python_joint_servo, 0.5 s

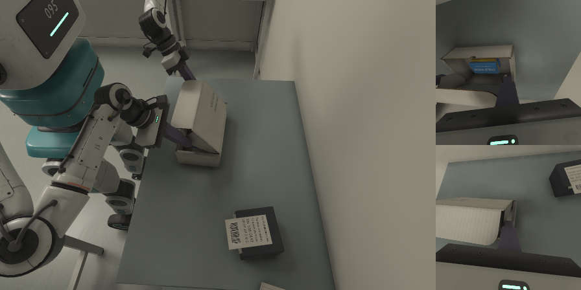R joints 55 50 -72 135 39 -85 87, 432 -142 127, 51 13 -85, -9 -98 -20, 0. L joints 86 41 -103 127 -133 67 95, 453 79 127, 48 -22 -85, 9 98 -20, 0. Torso joints 406. Base. Camera 537 -519 703, -1 54 -84, 100 3 0
right.servo_j([0.953, 0.867, -1.250, 2.349, 0.677, -1.481, 1.520])
right.gripper.move(0.000)
left.servo_j([1.497, 0.708, -1.804, 2.211, -2.328, 1.166, 1.660])
left.gripper.move(0.000)
torso.move(0.406)
base.move(0.000, 0.000, 0.000)

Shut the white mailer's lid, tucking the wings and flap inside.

right.servo_j([0.926, 0.877, -1.300, 2.354, 0.617, -1.446, 1.546])
left.servo_j([1.524, 0.778, -1.803, 2.262, -2.300, 1.159, 1.631])
